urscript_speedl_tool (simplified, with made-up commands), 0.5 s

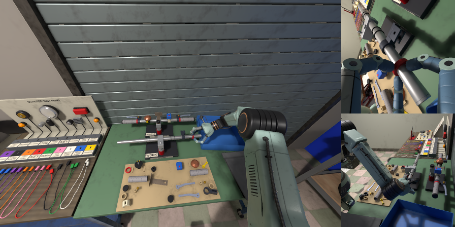R 146 621 501, -83 55 -8, 54 84 6, 26, tips 0 -16 129, 19 12 129, -20 13 132. Base. Camera 740, 0 64 77, 100 0 0

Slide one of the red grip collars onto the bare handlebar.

speedl(in_tool([0.000, -0.007, 0.011, 0.00, 0.00, 0.00]), a=5)
rq_move(234)
set_thumb([0.000, -0.003, 0.001])
set_index([0.002, 0.003, 0.001])
set_middle([-0.002, 0.002, 0.000])
set_base([0.000, 0.000, 0.000])
